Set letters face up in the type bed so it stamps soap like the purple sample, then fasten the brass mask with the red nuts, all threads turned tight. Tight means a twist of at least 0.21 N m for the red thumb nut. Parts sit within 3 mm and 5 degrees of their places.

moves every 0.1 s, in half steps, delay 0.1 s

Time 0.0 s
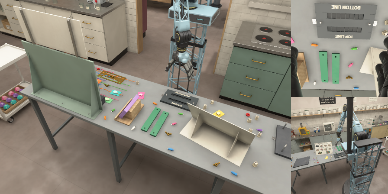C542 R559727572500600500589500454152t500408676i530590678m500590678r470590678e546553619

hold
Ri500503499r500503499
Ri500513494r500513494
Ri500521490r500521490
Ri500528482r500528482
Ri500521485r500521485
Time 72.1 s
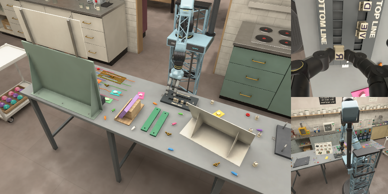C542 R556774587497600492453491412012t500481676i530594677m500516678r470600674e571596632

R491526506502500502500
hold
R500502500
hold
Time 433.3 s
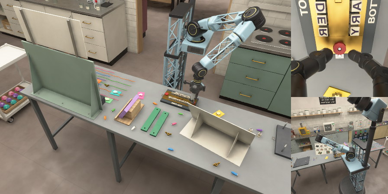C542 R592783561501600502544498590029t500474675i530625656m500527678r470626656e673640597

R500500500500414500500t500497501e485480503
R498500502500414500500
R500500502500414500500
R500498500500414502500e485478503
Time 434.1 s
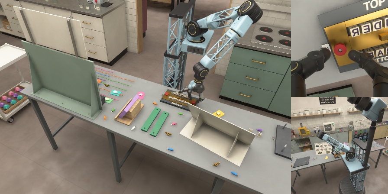C542 R592783561498600502425497566033t500471676i530625657m500527678r470625657e664630597

R502500502500418500500
R500500500500418500500
R498500500500418500500e467474501
R500498500500416500500
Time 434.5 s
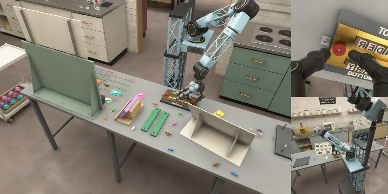C542 R592783561497600500400497510033t500471676i530625657m500527678r470625657e657624598

R502498500500414500500
R498500500500414500500
R498500500500414500500e453474500
R500500500500414500500
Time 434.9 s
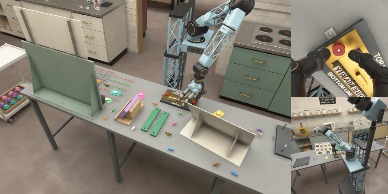C542 R591783561498600499415497448033t500471676i530625657m500527678r470625657e648618598

R500498502500414500500
R500498502500412500500
R500500500500410500500e444478503
R500500500500408498500
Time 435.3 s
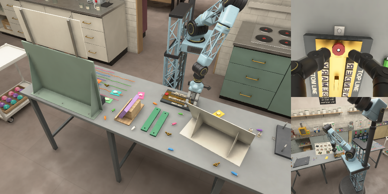C542 R592783561499600497465497406033t500471676i530625657m500527678r470625657e636612599

R500500500500404498500
R498498500500402500500
R500500500500398500500e446486503
R502500500500396500500
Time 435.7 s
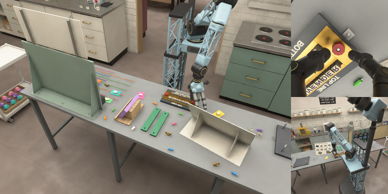C542 R592783560501600497537497407033t500471676i530625657m500527678r470625657e623608600

R500500500500394500500
R498498502500392500500
R500500502500392498500
R500500500500394498500e454496503
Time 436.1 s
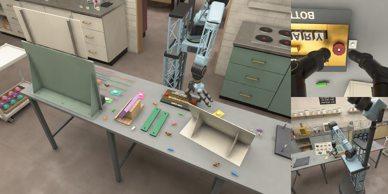C542 R592783561502600499593498463033t500471676i530625657m500527678r470625657e611606600

R500500500500398500500
R502500500500406500500
R500500500500422500500
R498502500500442500500
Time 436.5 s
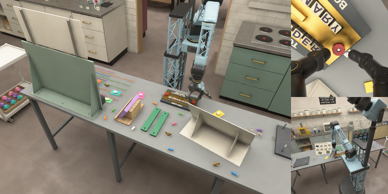C542 R592783561502600501594498535033t500471676i530625657m500527678r470625657e603606601

R502508500500464500500
R502514500500484500500
R500516500
R500516500
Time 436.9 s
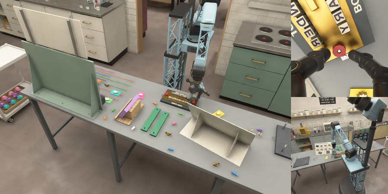C542 R592785560502600501583498556033t500471676i530625657m500527678r470625657e599607600

R500512502
hold
hold
Rt500501500m500499500
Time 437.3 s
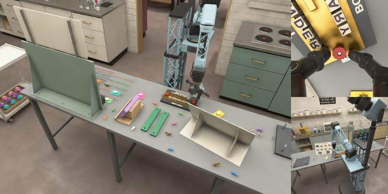C542 R592787561502600501583498556032t500471676i530625657m500527678r470625657e598608599

Rt500504500m500496500
Rt500505500m500495500
Rm500495500
Rt500505500m500495500
Rt500501500m500497499
Rt500510497i500495504m500484494r500496503
Rt500518493i500493506m500471487r500493506
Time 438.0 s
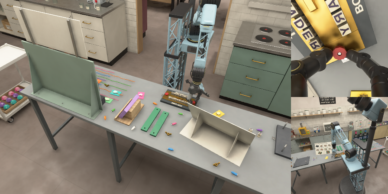C542 R592786561502600501583498556024t500475676i530625657m500523678r470625657e599608599

Rt500523490i500493506m500465483r500493506
R500500500i500492506m500467484r500492506
R500496500t500523490i500492506m500466484r500492506
Rt500522491i500492506r500492506
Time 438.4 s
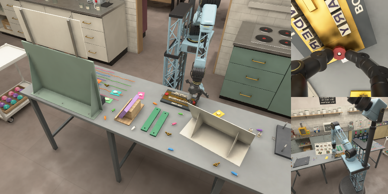C542 R592786561502600501583498556020t500477675i530616664m500520677r470616664e598608599

R500496500t500521492i500492505m500468485r500492505
R498502498t500511496i500492505m500476489r500492505
Rt500512495i500492505m500475488r500492505
Ri500492505m500474487r500492505
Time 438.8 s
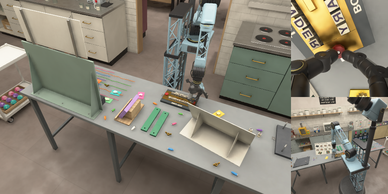C542 R592785561502600501583498556005t500486672i530607670m500514676r470607670e599607599

Rt500513494i500492504m500473486r500493504
hold
hold
Ri500514492r500512493
Ri500514492r500514492
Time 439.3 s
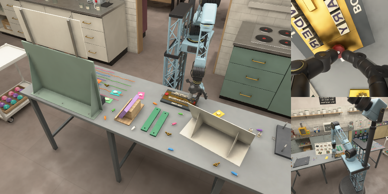C542 R592785561502600501583498556005t500485673i530598675m500514676r470599675e599607599

Ri500514492r500513492
Ri500513491r500512491
Ri500513490
Rr500510492
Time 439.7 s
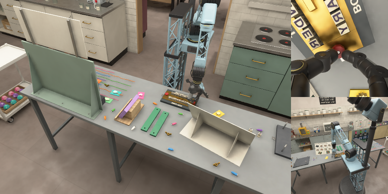C542 R592785561502600501583498556005t500485673i530614666m500514676r470614666e599607599

Ri500507493r500509492
Ri500505496
hold
hold
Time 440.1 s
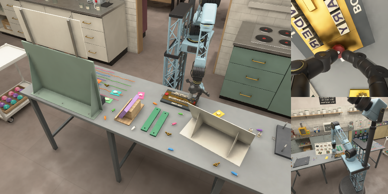C542 R592785561502600501583498556005t500485673i530624657m500514676r470624657e599607599

R498508498500522500500
R498510498500548500500
R498512498500576500500
R498512498500594500500e533510489
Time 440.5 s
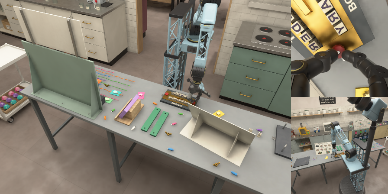C542 R592785561502600501591497541005t500485673i530626655m500514676r470626655e600608599

R498512500500584500500e533510491
R498512500500560500500
R498512500500532500500
R498512500500512500500
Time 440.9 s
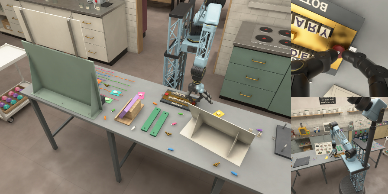C542 R592785561503600500599497485005t500485672i530626655m500514676r470626655e607608599

hold
hold
R498512500500524500500
R498512500500546500500
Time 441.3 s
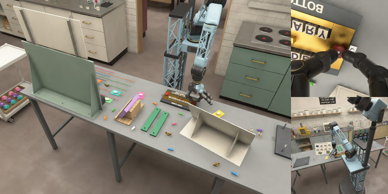C542 R592785561503600499598497480005t500485672i530626655m500514676r470626655e607608599

R498512500500556500500
R498512500500554500500
R500512500500534500500
hold
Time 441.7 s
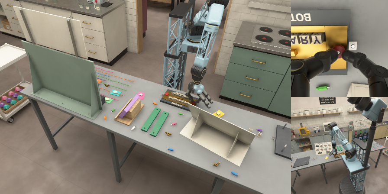C542 R592785560502600499584497446005t500485672i530626655m500514676r470626655e611608598

hold
R500512502500526500500
R500512502500548500500
R500512500500558500500e529512490
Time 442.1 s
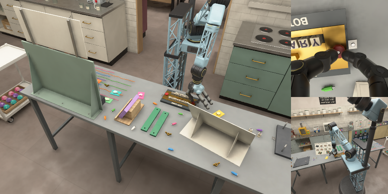C542 R592785560502600498578497437005t500485672i530626655m500514676r470626655e613609598

R500510500500554500500e531512490
R500510500500536500500
hold
hold
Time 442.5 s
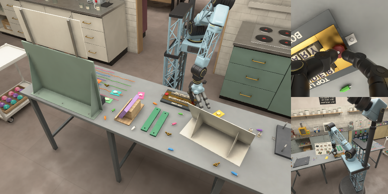C542 R592785560501600498552498415005t500485673i530626655m500514676r470626655e619610598

R500512502500522500500
R500512502500538500500
R500510502500530500500
R502512502
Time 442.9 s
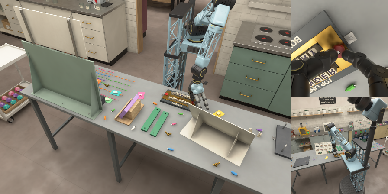C542 R592785560501600498541497409006t500485673i530626655m500514676r470626655e621610597

R502512502500506500500
hold
R502512502500506500500
R502512502500522500500
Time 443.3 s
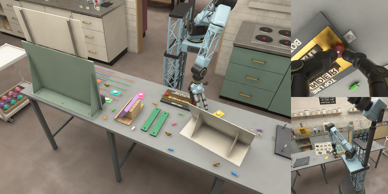C542 R592785560501600497536497407006t500485673i530626655m500514676r470626655e621610598

R502512502500538500500
R502512502500530498500
R502512502500514498500
hold
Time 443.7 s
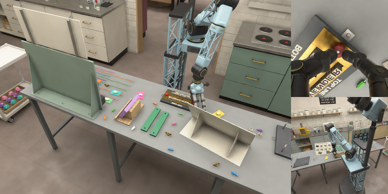C542 R592785560500600497520497402007t500484673i530626655m500514676r470626655e624611597

hold
Rt500507497m500486494
Rt500500501m500499500
Rt500499500m500501500
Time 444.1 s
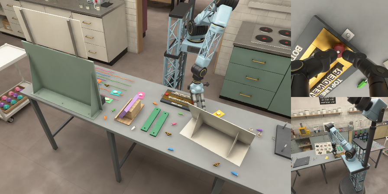C542 R592785560501600497519497402007t500484673i530626655m500515676r470626655e624611597

hold
R502510500t500498500m500501500
R502510500t500497501m500502501
Rt500492501m500506501
Rt500484503i500499501m500514502r500499501
Rt500476504m500522503
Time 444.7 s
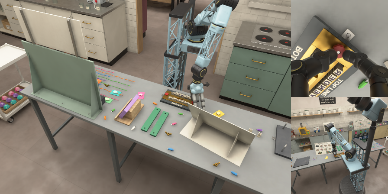C542 R592785560501600497518497402008t500484672i530626655m500516675r470626655e624611597

Rt500468505m500521502
Rt500465503i500499501m500514501r500499501
Rt500481501m500509500
Rt500483501
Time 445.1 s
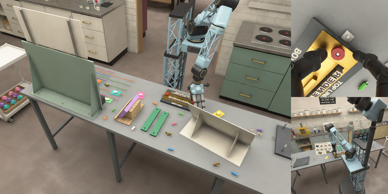C542 R592786560501600497518497402052t500463675i530625656m500538678r470625656e624611597

Rt500485501
Rt500484501
hold
Rt500483501
R492498507t500483501
R492496507t500482501
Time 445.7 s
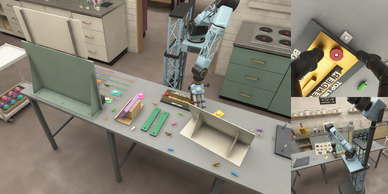C542 R593786560501600497517497402061t500458675i530625657m500542678r470625657e624611597

R492494507
R492486507t500483500
R491474506t500483500
R491458506e525476528
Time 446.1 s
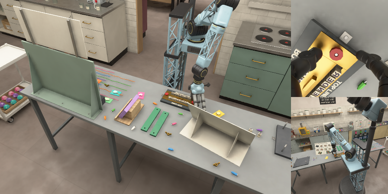C542 R593785560501600497517497401065t500454676i530625657m500542678r470625657e625610598

R495444503t500495500
R502430500t500510500
R502420500t500514500
R500418500
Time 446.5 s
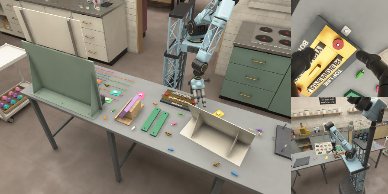C542 R592773560501600497518497402076t500442676i530625657m500542678r470625657e629603606

R502422500t500508500
R500432500t500504500
R500444500
R498460498
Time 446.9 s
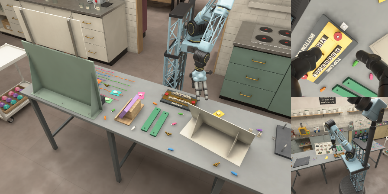C542 R592756561501600497518497402065t500454676i530625657m500542678r470625657e633594618

R500474498
R498486500
hold
hold
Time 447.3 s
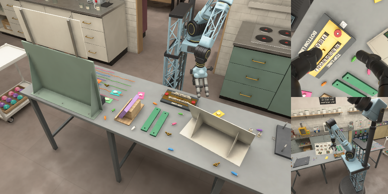C542 R592750560501600497518497402064t500455676i530625657m500542678r470625657e634591623

hold
hold
hold
hold
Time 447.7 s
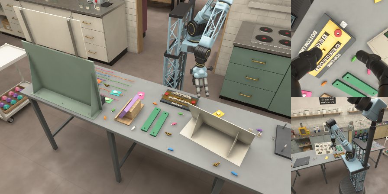C542 R592750560501600497518497402064t500455676i530625657m500542678r470625657e634592623

hold
hold
hold
hold
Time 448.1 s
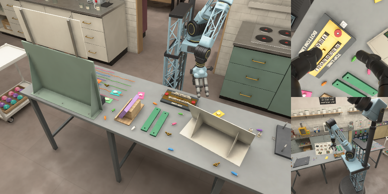C542 R592750560501600497518497402064t500455676i530625657m500542678r470625657e634592623

hold
hold
hold
hold
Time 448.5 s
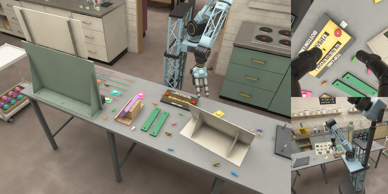C542 R592750560501600497518497402064t500455676i530625657m500542678r470625657e634592623

done
